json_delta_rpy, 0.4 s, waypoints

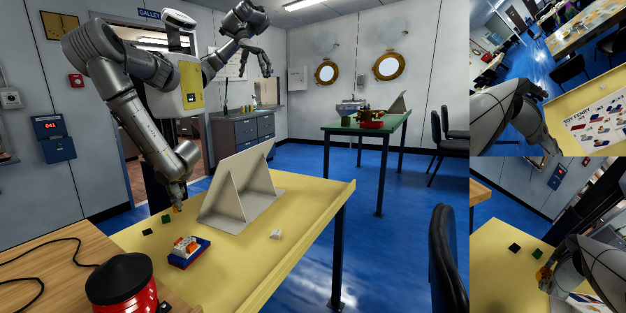R 227 -421 108, -2 4 -100, -79 61 4, 14, tips 15 29 133, 16 70 135, 7 49 68, -11 47 60. L 432 -42 542, -9 5 -99, -97 21 10, 104, tips 9 10 133, 25 -112 135, 6 -113 135, -11 -113 131. Base. Camera 683 -1054 477, -32 91 -27, 95 31 -8

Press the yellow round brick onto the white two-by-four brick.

{"right": {"position": {"x": 62.3, "y": -99.9, "z": 0.7}, "rotation": {"roll": -0.3, "pitch": 0.0, "yaw": 19.2}, "grip": 0.00, "thumb": {"thumb_x": 3.0, "thumb_y": 38.0, "thumb_z": -17.0}, "index": {"index_x": 7.9, "index_y": -38.1, "index_z": -18.8}, "middle": {"middle_x": 0.0, "middle_y": -0.8, "middle_z": 0.6}, "ring": {"ring_x": 0.0, "ring_y": 0.1, "ring_z": 0.0}}, "left": {"position": {"x": 0.0, "y": -0.2, "z": 0.1}}}
